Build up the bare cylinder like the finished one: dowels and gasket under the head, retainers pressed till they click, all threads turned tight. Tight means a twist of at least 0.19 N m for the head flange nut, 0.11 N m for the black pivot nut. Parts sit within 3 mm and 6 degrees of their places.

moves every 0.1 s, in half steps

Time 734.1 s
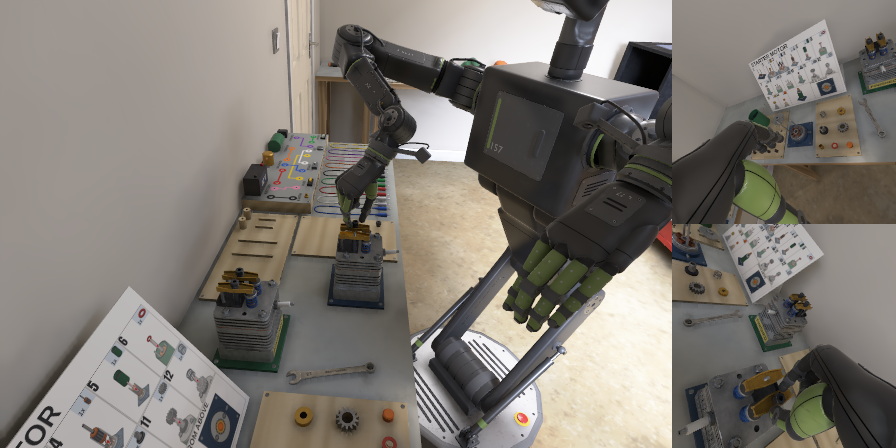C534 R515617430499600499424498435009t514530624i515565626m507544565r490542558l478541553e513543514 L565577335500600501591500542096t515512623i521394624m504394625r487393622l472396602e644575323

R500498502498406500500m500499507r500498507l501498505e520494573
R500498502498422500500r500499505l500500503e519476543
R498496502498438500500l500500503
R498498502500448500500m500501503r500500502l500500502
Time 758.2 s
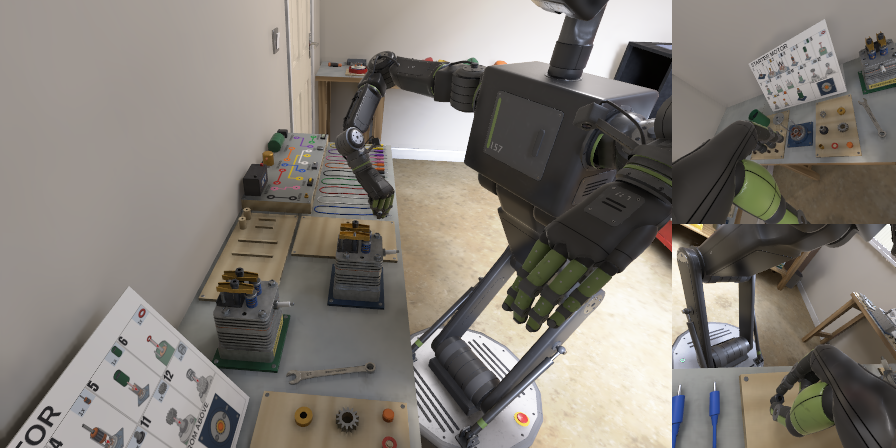C534 R536648488502600498575497434003t515534624i516558625m507545563r490542556l478542551e541567564 L565577335500600501591500542096t515512623i521394624m504394625r487393622l472396602e644575323

R498452486498496500500
R493446474500494500500
R487446454500490500500
R478448435500486500500
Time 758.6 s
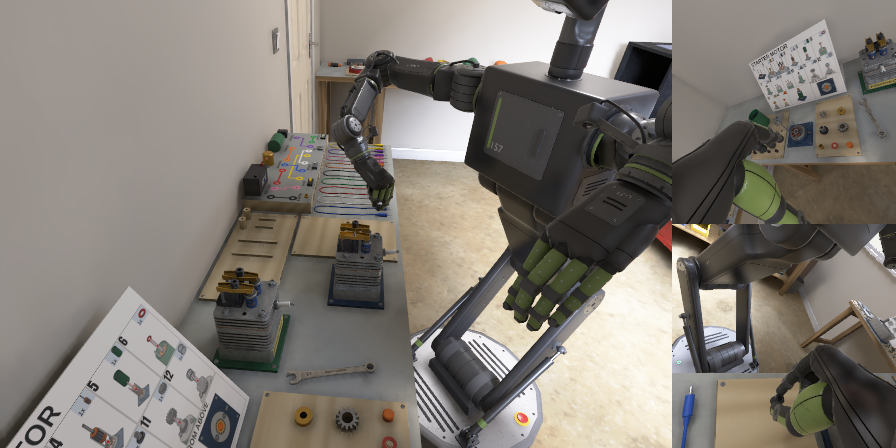C534 R534637481502600497579497439003t515534624i516558625m507545563r490542556l478542551e538566561 L565577335500600501591500542096t515512623i521394624m504394625r487393622l472396602e644575323

R474450423500484500500e430486434
R473450419500482500500e430480424
R473452419500482500500t502510498r500501499e435480416
R475452419500482500500
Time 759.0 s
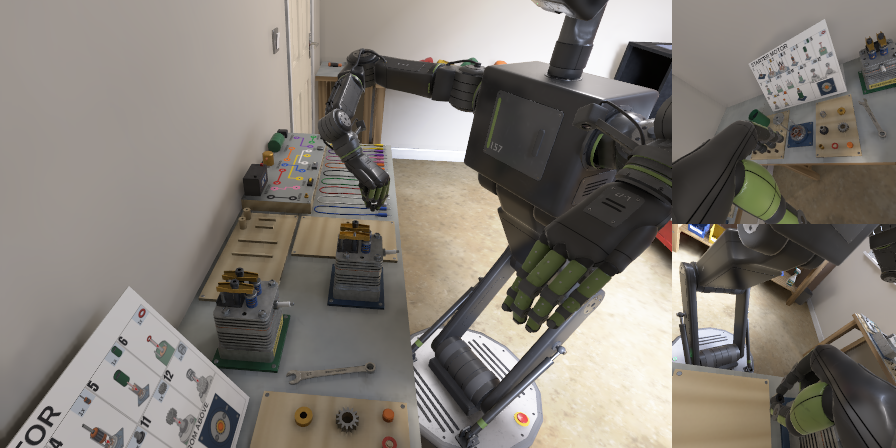C534 R527627463503600498586497450003t515534624i516558625m507545563r490543556l478542551e523562545 L565577334500600501591500542096t515512623i521394624m504394625r487393622l472396602e644575323

R475452421500482500500
R475452421498482500500
R473452419498482500500
R473452419500484502500e469480403
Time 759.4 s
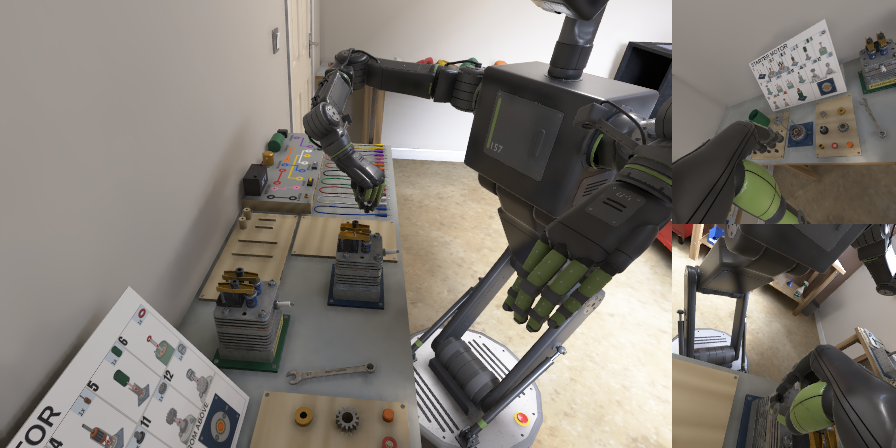C534 R522617445503600498592496462003t516534625i516558626m507545563r490543556l478542551e513559526 L565577335500600501591500542096t515512623i521394624m504394625r487393622l472396602e644575323

R473452421500484502500e477476405
R473452421498482500500e483480401
R476456425498482500500e491482404
R478464431500484502500
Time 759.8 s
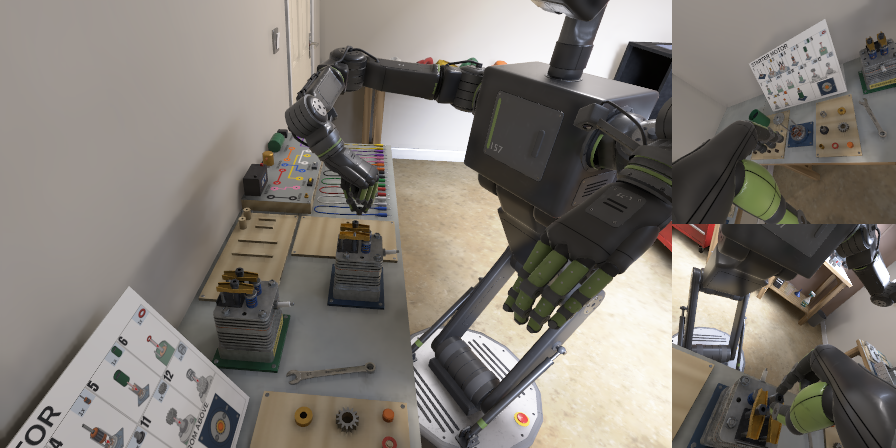C534 R516607427504600499597496475003t516534625i516558626m507545563r490543556l478542551e510554505 L565577334500600501591500542096t515512623i521394624m504394625r487393622l472396602e644575323

R484496452500490502500
R491528474500494500500
R496542494
R500534502
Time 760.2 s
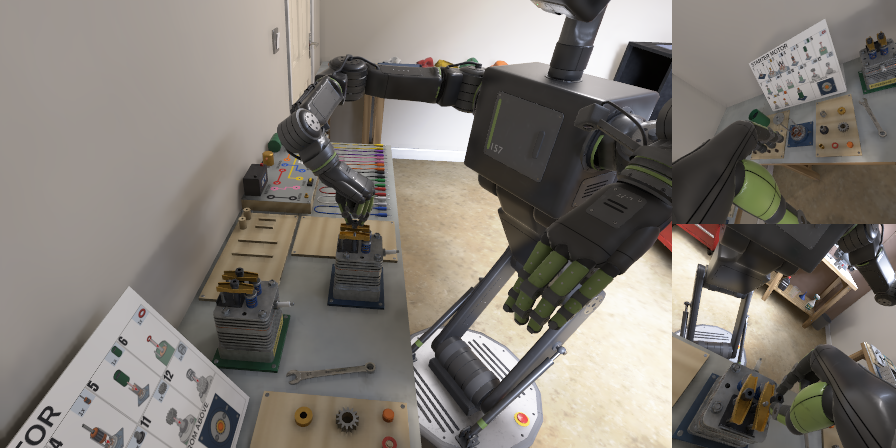C534 R514613422504600499598496479003t516534625i516558626m507545563r490543556l478542551e509557495 L565577334500600501591500542096t515512623i521394624m504394625r487393622l472396602e644575323

R502518504
hold
hold
hold
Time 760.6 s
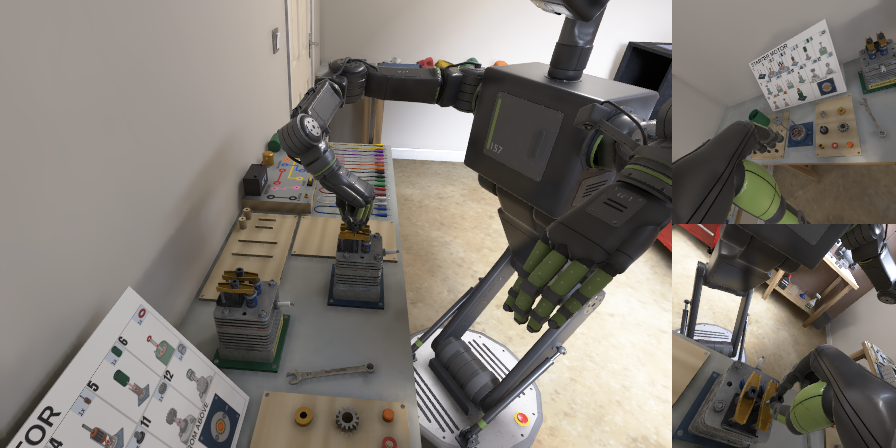C534 R514614422503600499598496478003t516534625i516558626m507545563r490543556l478542551e509558495 L565577334500600501591500542096t515512623i521394624m504394625r487393622l472396602e644575323

hold
R500498506
hold
hold
hold
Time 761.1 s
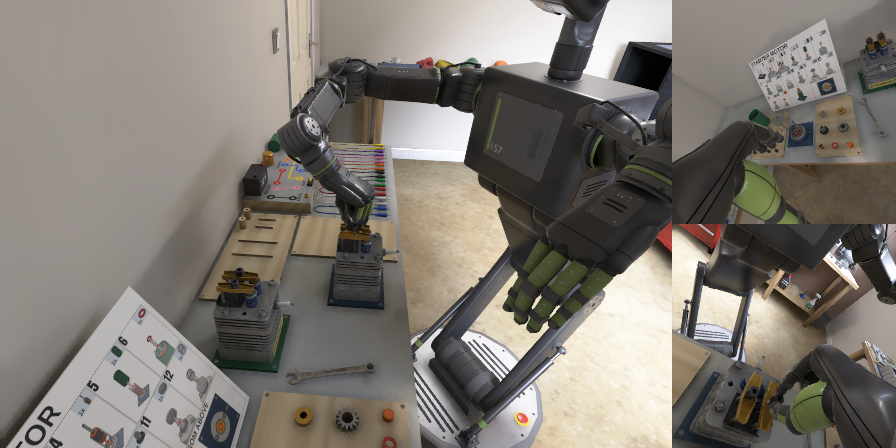C534 R514614422503600499598496478003t516534625i516558626m507545563r490543556l478542551e509558495 L565577334500600501591500542096t515512623i521394624m504394625r487393622l472396602e644575323

R502500502500500504500
R502502502500500506500
R502502502500500506500
R502504502
